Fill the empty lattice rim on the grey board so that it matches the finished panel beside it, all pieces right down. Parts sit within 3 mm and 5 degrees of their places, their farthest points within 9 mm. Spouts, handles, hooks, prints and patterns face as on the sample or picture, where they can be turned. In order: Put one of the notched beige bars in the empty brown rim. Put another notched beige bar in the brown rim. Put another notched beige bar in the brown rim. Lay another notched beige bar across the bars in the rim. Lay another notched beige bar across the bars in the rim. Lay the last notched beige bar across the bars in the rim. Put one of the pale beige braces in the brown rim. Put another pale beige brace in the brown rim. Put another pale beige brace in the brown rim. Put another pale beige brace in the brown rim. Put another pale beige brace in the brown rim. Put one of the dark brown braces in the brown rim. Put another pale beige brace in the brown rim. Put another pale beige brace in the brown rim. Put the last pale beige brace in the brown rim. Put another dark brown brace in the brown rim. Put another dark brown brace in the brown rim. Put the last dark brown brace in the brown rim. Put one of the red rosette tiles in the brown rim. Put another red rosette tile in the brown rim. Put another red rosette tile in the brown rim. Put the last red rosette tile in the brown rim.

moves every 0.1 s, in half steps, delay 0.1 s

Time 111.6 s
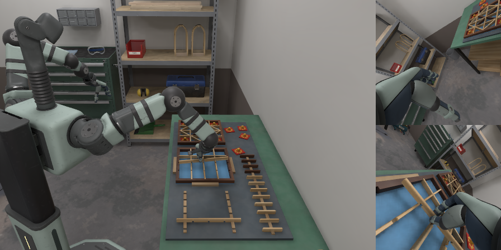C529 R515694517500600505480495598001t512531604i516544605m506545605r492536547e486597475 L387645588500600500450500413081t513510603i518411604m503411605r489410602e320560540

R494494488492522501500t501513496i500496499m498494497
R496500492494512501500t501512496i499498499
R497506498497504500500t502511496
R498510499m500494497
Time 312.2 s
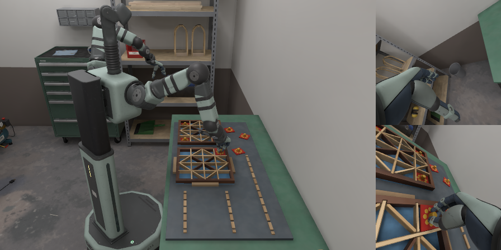C529 R545695539496600508567497574006t514529605i521548605m505548605r492536548e511585515 L454645681500600500429500430081t513510603i518411604m503411605r489410602e378560652

R495502503492500491500r500499501
Rt500507498
hold
hold
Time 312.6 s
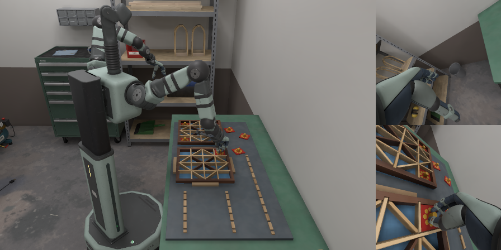C529 R544696540502600503567497574007t514529605i521548605m505548606r492535549e511585517 L455645681500600500429500430081t513510603i518411604m503411605r489410602e378560652

hold
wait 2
R497504500t501511497i498495498m500495498
R497508500t501517494i498492497m499493496
R497508500t501518494m499492496r500501499
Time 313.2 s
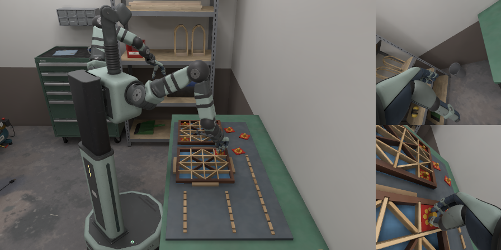C529 R544696540502600503567497574006t514529605i520548605m505548606r492535549e511585517 L455645681500600500429500430081t513510603i518411604m503411605r489410602e378560652

R497508500i498491497r500501498
R498506499
Rt501512495i498493497m500494497
R498500499t500504499i500498499m500498499r500500501
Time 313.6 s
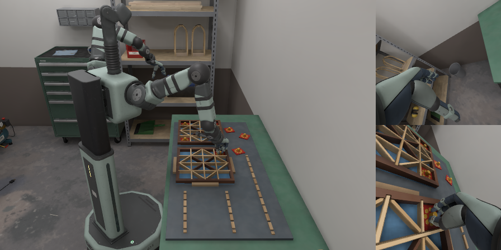C529 R544698540502600503567497574005t513530605i520548606m505548605r492536548e512587516 L455645681500600500429500430081t513510603i518411604m503411605r489410602e378560652

Rt500499500i501500500m500501500
Ri500501500
Rm500501500
Rt500499500i499501500m500501500
Rt500497500i500503500m500503500
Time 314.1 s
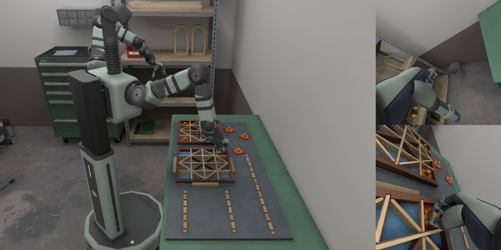C529 R544699540502600503567497574009t514528605i521550606m505549605r492536548e512587516 L455645681500600500429500430081t513510603i518411604m503411605r489410602e378560652

Rt500493500i500507500m500507500r500499502
Rt499493500i500508500m500508500r500499504
Ri500505499m501508500r500499504
Rt499498500i500501500m501507501r500499504
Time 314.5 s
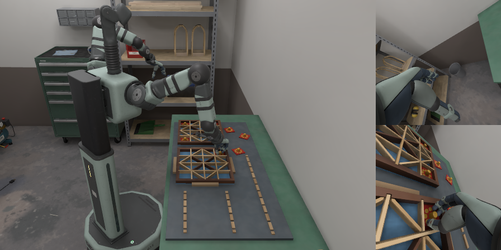C529 R544698540502600503567497574021t513522605i520557606m505554605r492535551e512587516 L455645681500600500429500430081t513510603i518411604m503411605r489410602e378560652

Rm501506501r500499503
hold
hold
R499488502i499501500m500505501r500500501
R500474503500502500500
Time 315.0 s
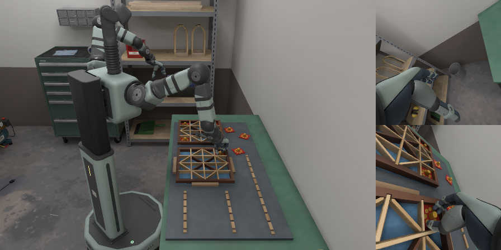C529 R544698540502600503567497574024t512520605i520557606m506558605r492534555e512587516 L455645681500600500429500430081t513510603i518411604m503411605r489410602e378560652

R507464513500504500500m500502500
R519458528500508500500m500498500
R540466550500516500500
R559480570499524502500m500497500
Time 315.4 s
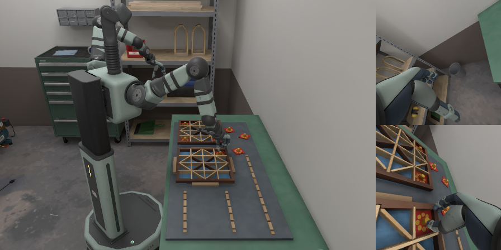C529 R546692543502600503570497572027t512520605i519558606m506561606r492534555e510581520 L455645681500600500429500430081t513510603i518411604m503411605r489410602e378560652

R570490582499528502500
R571496585500528500500
R569498583500528500500
R568496582500528500500
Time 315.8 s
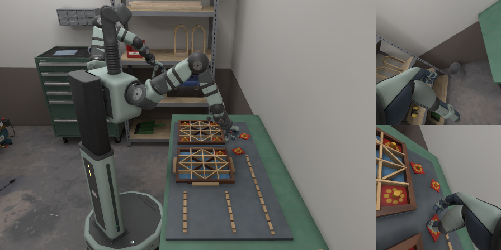C529 R561690559501600502582498557025t512520605i519558606m506558606r492534555e512580534 L455645681500600500429500430081t513510603i518411604m503411605r489410602e378560652

R568496582500528500500
R567498579499528502500
R565504575497526500500
R556510565498522499500
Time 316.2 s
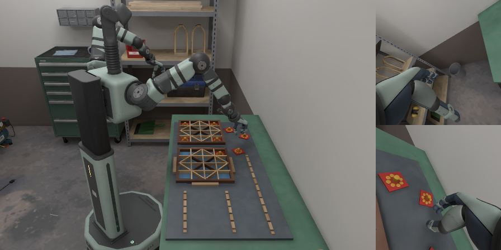C529 R575690577500600501592500540025t512520605i519558606m506558606r492534555e514586550 L455645681500600500429500430081t513510603i518411604m503411605r489410602e378560652

R536514544501516498500
R520516523501510498500
R508514509
R500510503
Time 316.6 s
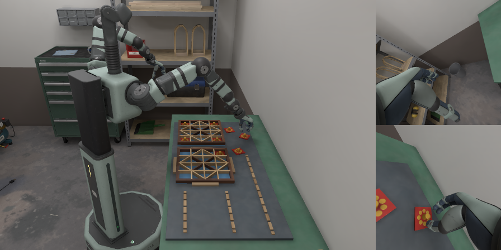C529 R584693587500600500596500528025t512520605i519558606m506558606r492534555e516593559 L455645681500600500429500430081t513510603i518411604m503411605r489410602e378560652

R498502499500500500500
R498500499
hold
hold
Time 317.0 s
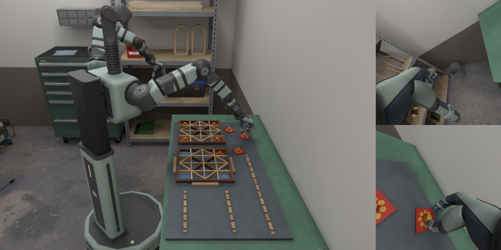C529 R585695588500600501596500527025t512520605i519558606m506558606r492534555e517595560 L455645681500600500429500430081t513510603i518411604m503411605r489410602e378560652

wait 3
R497506500
R498514499499500502500
R498518499
R498518499t500502500i500499500m500499500
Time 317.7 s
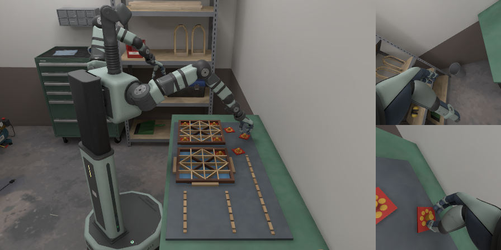C529 R585697588499600500596501527025t512520605i519558606m506558606r492534555e517597560 L455645681500600500429500430081t513510603i518411604m503411605r489410602e378560652

R496514499i500498500m500498500
R497508500
hold
hold
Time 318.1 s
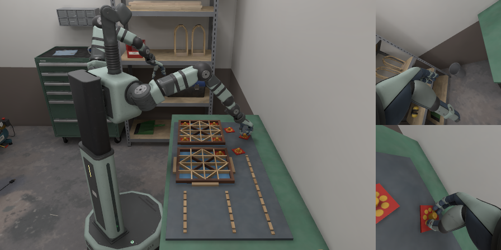C529 R585700588499600500596501527021t513522605i519557606m506557606r492534555e518599561 L455645681500600500429500430081t513510603i518411604m503411605r489410602e378560652

Rt500503500i500497500m500498500
Rt500506500i500494500m500494500
Rt500506500i500494500
Rt500506500i500494500m500494500
Rt500506500i500494500m500494500
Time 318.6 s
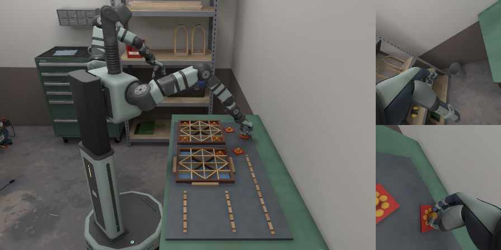C529 R585700588499600500596501527012t513527605i520552606m506552606r492534555e518599561 L455645681500600500429500430081t513510603i518411604m503411605r489410602e378560652

Rt500501499m500494499
Rt500506498i500497499m499498499
Rt501510497i499497498m499497498r500500498
Rt501511497m499498498
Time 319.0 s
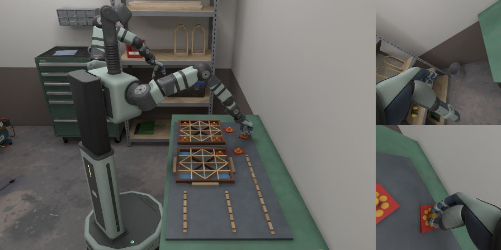C529 R585700588499600500596501527008t512528605i520548606m505549606r492534555e518599561 L455645681500600500429500430081t513510603i518411604m503411605r489410602e378560652

Rt501511497i499496498m500496498r500500497
R498496499t501509497i499494498
R498488499
R498478499r500500498
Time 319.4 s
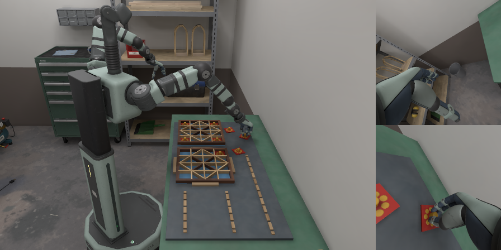C529 R585700588499600500596501527007t513530605i520549606m505549606r492534553e518599561 L455645681500600500429500430081t513510603i518411604m503411605r489410602e378560652

R496472499
R495468496502500501500
R487462477502496501500r500501498
R478458454503492500500
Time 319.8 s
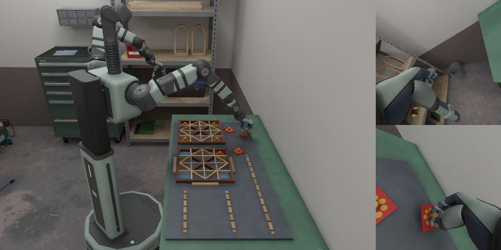C529 R585695588499600500596501527007t513529605i520549605m505549605r492534551e517595559 L455645681500600500429500430081t513510603i518411604m503411605r489410602e378560652

R466468427504488501500
R457482407503486502500
R453494401505484504500r500501499
R452498403506484502500
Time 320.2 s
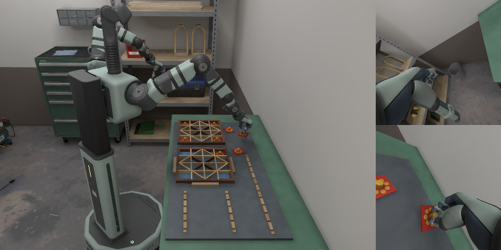C529 R578688573498600502594501535007t513529605i520549605m505549605r492535549e515586547 L454645681500600500429500430081t513510603i518411604m503411605r489410602e378560652

R453500401506484502500
R453500401503484502500
R452500400503484502500
R452498400505484504500
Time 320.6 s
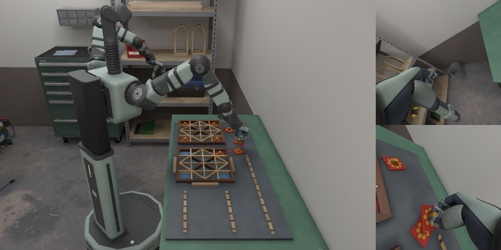C529 R568688549496600506588501547007t513529605i520549605m505549605r492536548e512582525 L455645681500600500429500430081t513510603i518411604m503411605r489410602e378560652

R453498401505482504500
R453500401504482501500
R455500400504484501500e494516457
R453498399503484502500e502522471
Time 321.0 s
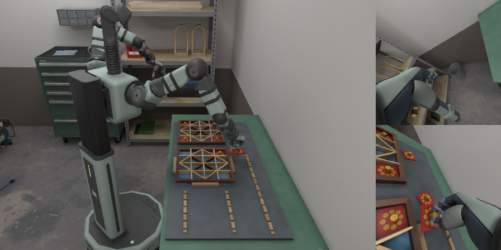C529 R560688531494599508582500557007t513529605i520549605m505549605r492536548e509583515 L455645681500600500429500430081t513510603i518411604m503411605r489410602e378560652

R455498400503484502500e507530472
R455500403505484504500e509540466
R458502408506486502500e502542458
R464504423504488501500
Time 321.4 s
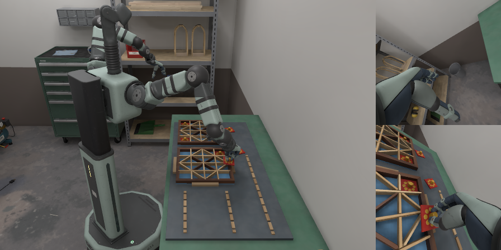C529 R550688509491599511575500566007t513529605i520549605m505549605r492536548e510589508 L455645681500600500429500430081t513510603i518411604m503411605r489410602e378560652

R471508446502490501500
R481510467502494501500
R490510484
R495508493
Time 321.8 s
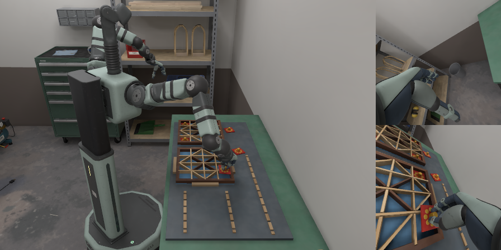C529 R545690496489599512570499571007t513529605i520549605m505549605r492536548e509596500 L455645681500600500429500430081t513510603i518411604m503411605r489410602e378560653

hold
hold
hold
hold
hold
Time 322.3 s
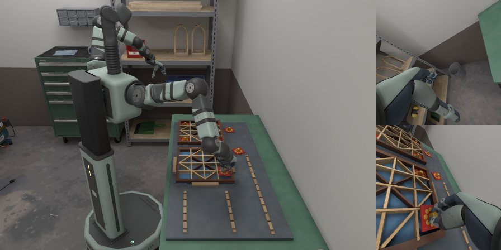C529 R545691495489599512570499571007t513529605i520549605m505549605r492536548e509597499 L455645681500600500429500430081t513510603i518411604m503411605r489410602e378560653

hold
R497502498498500499500
R497506495
R498510496
R500510497
R501508496
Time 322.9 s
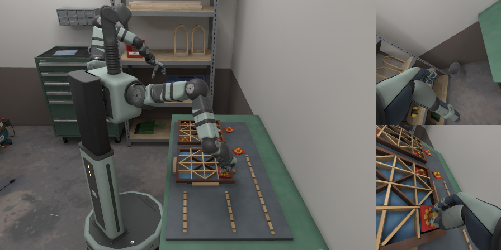C529 R545693495489599512570499571007t513529605i520549605m505549605r492536548e509598499 L455645681500600500429500430081t513510603i518411604m503411605r489410602e378560653

R504502495500500497500
R501502498493500492500
R496506502485500483500
R492508504482500483500
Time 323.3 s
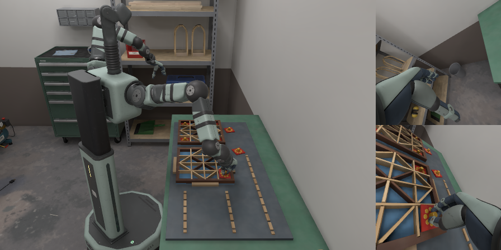C529 R545694494491599510570499571006t513529605i520549606m505548605r492536548e510599499 L455645681500600500429500430081t513510603i518411604m503411605r489410602e378560653

R492506504484500485500
hold
R497500500497500498500
hold
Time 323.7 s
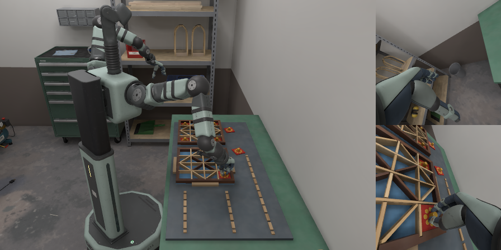C529 R545696495502600500570499571006t513529605i520549606m505548605r492536548e511596502 L455645681500600500429500430081t513510603i518411604m503411605r489410602e378560652

hold
hold
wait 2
R497502500t500514495i498492497m500494497
R497508500t501521492i498488496m499491496
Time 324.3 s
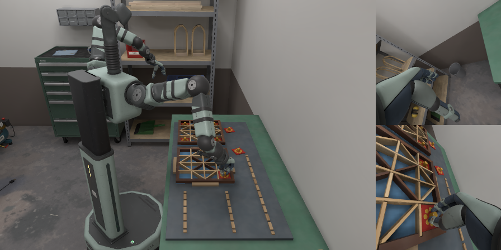C529 R545696495502600500570499571006t513529605i520549606m505548605r492536548e511596503 L455645681500600500429500430081t513510603i518411604m503411605r489410602e378560652

R497510500t501523491i498488495m499490495r500500499
R497508500i498488495
R498504499i497487495
R498504499t501516494i498491497m500492496
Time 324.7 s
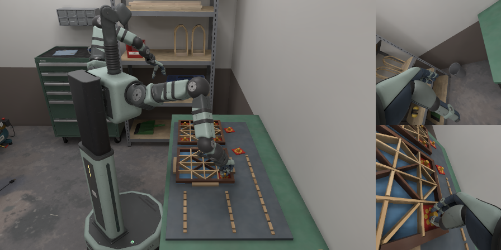C529 R545698495501600500570499571004t512531604i521548605m505548605r492536548e511598502 L455645681500600500429500430081t513510603i518411604m503411605r489410602e378560652

Rt500506498i499497499m500497499
Rt500500499i500501500m500501500
Rt500499500
Ri500501500m500501500
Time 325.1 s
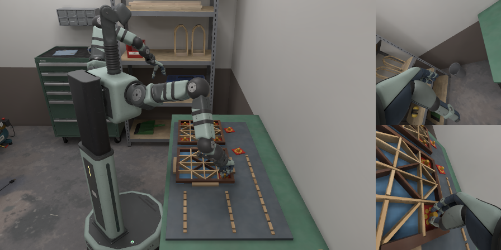C529 R545699495502600500570499571008t513529605i521549606m505549605r492536547e511598502 L455645681500600500429500430081t513510603i518411604m503411605r489410602e378560653

Ri500501500m500502500
R497498500t500498500i500503500m500504500
Rt500494499i500507499m500509500r500499503
Rt500492499i499508499m500511500r500499504
Rt500494500i499505500m501512501r500499505
Rt500497500m501511501r500499505
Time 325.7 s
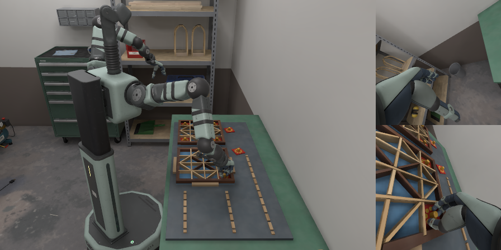C529 R544699494501600500570499571018t512524604i521556605m505553604r492535550e511598502 L455645681500600500429500430081t513510603i518411604m503411605r489410602e378560652

Rm501510501
Rm500508501
Rm500506502r500500501
Rr500500501
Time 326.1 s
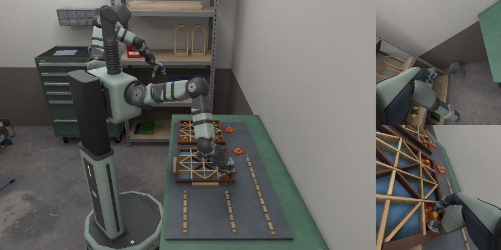C529 R544698494502600500570499571025t512521604i520558605m506560604r492534555e511598502 L454645681500600500429500430081t513510603i518411604m503411605r489410602e378560653

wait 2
R502490501i500501500m500504502
R500478503
R504464511500498500500m499503502
R510458526500494500500m499500501
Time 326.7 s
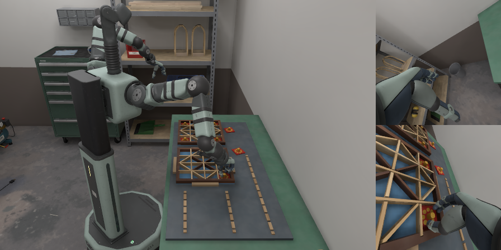C529 R545696495502600500570499571027t512521604i520558605m506563606r492534555e511596503 L455645681500600500429500430081t513510603i518411604m503411605r489410602e378560653

R522464553500490500500m500496499
R532476579500486500500
R542486592500482500500m500497499
R544494599502480501500
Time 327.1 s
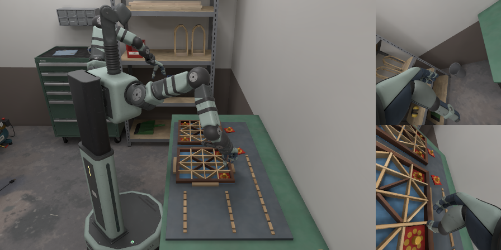C529 R551689508502600500564499577026t512521604i520559605m505560606r492534555e512590510 L454645681500600500429500430081t513510603i518411604m503411605r489410602e378560653

R542498598502480501500
R544498599500480500500
R543498596500482500500
R542498595502482501500
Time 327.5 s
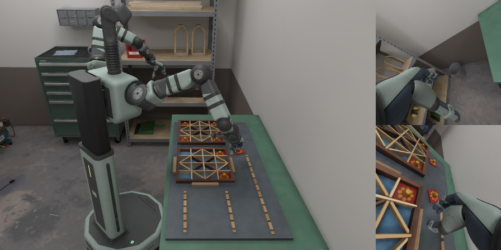C529 R560689529501600500551500586025t512521604i520559605m505559606r492534555e515589520 L455645681500600500429500430081t513510603i518411604m503411605r489410602e378560652

R538502587503484500500
R534508576501486498500
R523514552500490500500
R512516530500494500500
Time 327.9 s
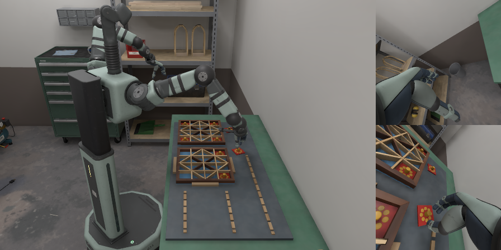C529 R569691547500600501541500591025t512521604i520559605m505559606r492534555e518593527 L455645681500600500429500430081t513510603i518411604m503411605r489410602e378560652

R503514512
R499508504
R497504500
hold
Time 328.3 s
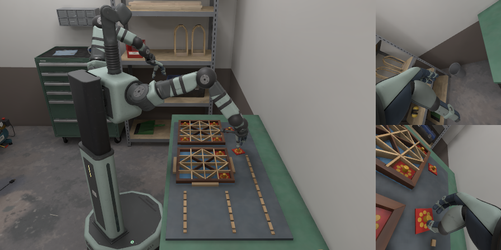C529 R570694550500600501540500592025t512521604i520559605m505559606r492534555e520596529 L455645681500600500429500430081t513510603i518411604m503411605r489410602e378560652

hold
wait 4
R496506499500498500500
R497516498
R497520498498498499500
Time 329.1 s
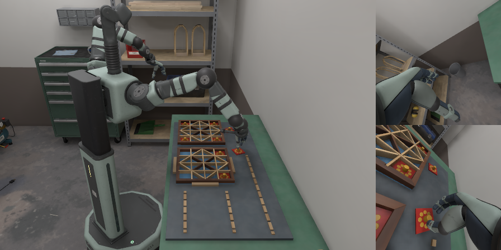C529 R570695550499600501539500592025t512521604i520559605m505559606r492534555e521598529 L455645681500600500429500430081t513510603i518411604m503411605r489410602e378560652

R497518498i500498500m500497500
R497514500t500501500m500498499
R497508500t501506499i499496499m500496498r500500498
R497502500t500501501i500499500m500499500r500499500
